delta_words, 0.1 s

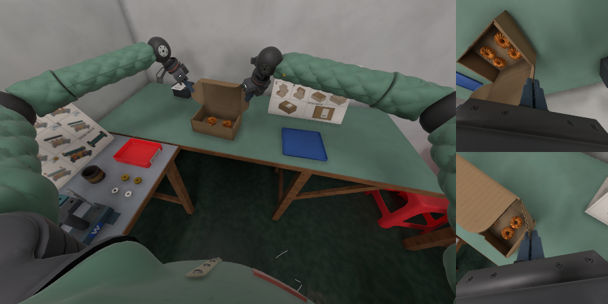R 94 368 667, -23 88 41, 87 0 50, 2. L -187 368 758, 43 88 21, -42 -1 91, 2. Base. Camera 553, 0 75 67, 100 0 0

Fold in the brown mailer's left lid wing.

R left 12 down 2 near 6 tipaway 1 cw 9 close 2 L right 6 down 1 near 10 tipaway 1 ccw 9 tipright 1 close 2 B500500500
